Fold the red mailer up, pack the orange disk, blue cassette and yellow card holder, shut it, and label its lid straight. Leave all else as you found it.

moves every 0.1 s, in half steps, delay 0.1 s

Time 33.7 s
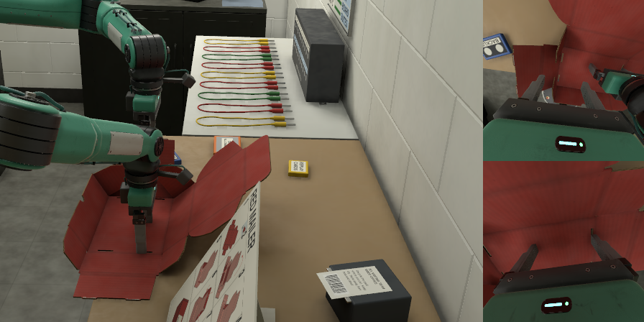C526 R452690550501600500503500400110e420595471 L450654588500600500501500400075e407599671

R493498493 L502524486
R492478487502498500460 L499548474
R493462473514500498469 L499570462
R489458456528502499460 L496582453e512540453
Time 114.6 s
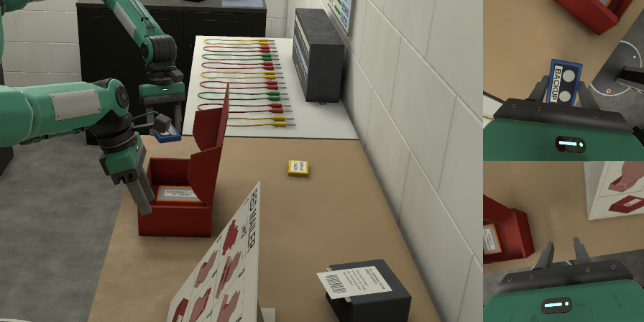C526 R459652518534594500502499400040e406577435 L454671646510597476408500460060e394585728

L498498500
hold
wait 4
L496472499500498500500
Re502500500 L496440499500496500500e491474505
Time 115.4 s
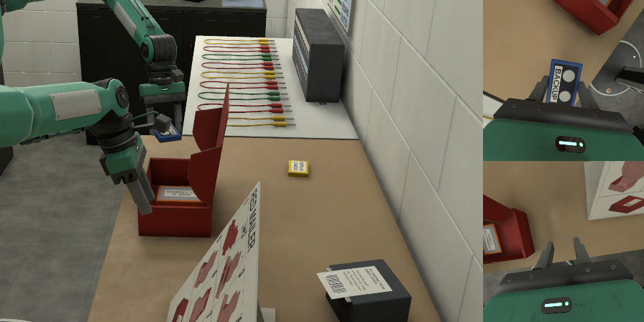C526 R459653518534594500502499400040e406577435 L454671646510597476409500460060e394585728

L498410500500494498500e487462506
L498392500500492500500e487462504
L498386500500492500500e483464508
L500384498500492500500e487462504
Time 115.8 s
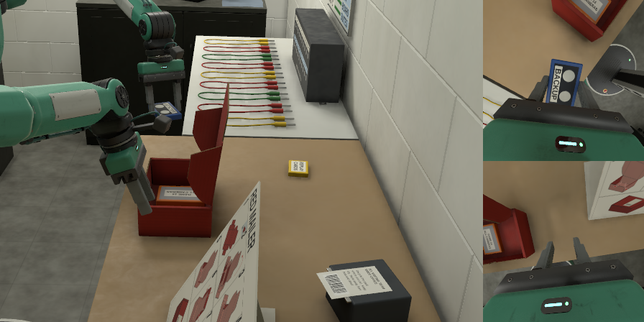C526 R459652518534594500502499400040e406576435 L454650646512597477411500455060e389576730

L502386484500488500500e505460493
L507394465502480500500e527458481
L513420433502470500500e557458461
L516448405500462500500e580458442
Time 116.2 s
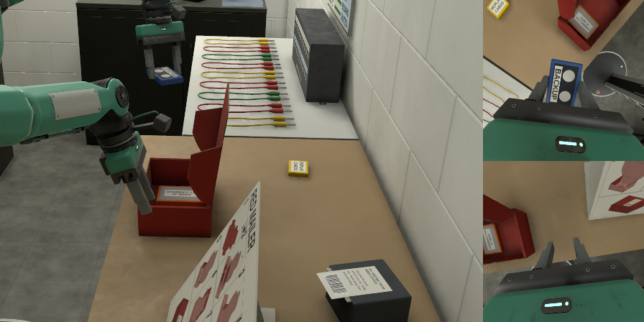C526 R459652518534594500502499400040e406577435 L455626641515597479417500444060e395567726

L520476392500460500500e590458429
L520492390500458500500e594464415
L518498389500458500500e591470405
L517498387500456498500e588472394
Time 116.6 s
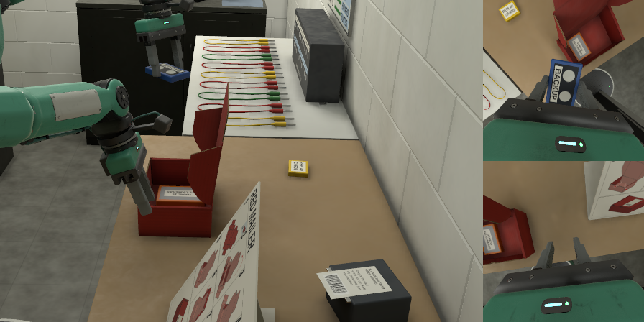C526 R459653518534594500502499400040e406577435 L459622617520597485438500421060e415558708

L517498387498456498500e579474387
L519498385498458498500e572478380
L520500390500458498500e562482377
L518506391500458498500e554492376
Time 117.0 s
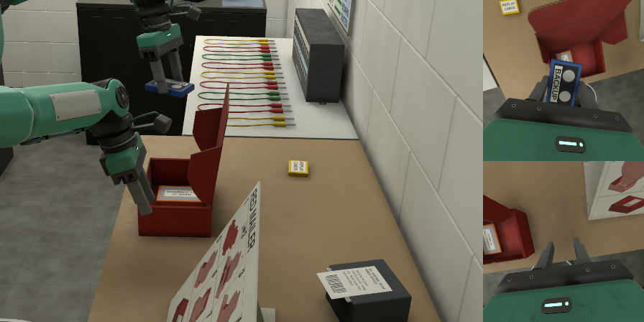C526 R459653518534594500502499400040e406576435 L464622591524597492467501406060e431553682

L515528401498460498500e545506383
L513554415498464500500e538522396
L509582447498474500500e530544425
L503604478498486498500e524560457
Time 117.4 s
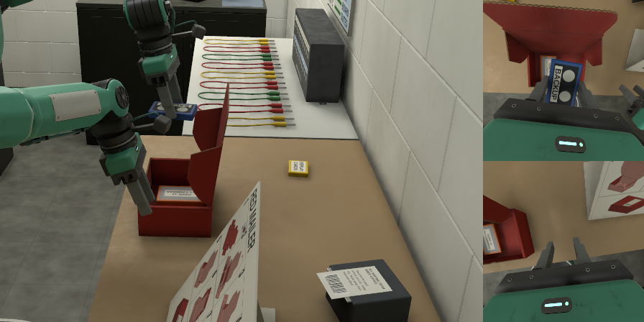C526 R459653518534594500502500400040e406577435 L467631570525597499495501400060e439557659

L499614496498492500500e519566474
L498612504498494500500e515564480
L498592504
L498564502500498500500
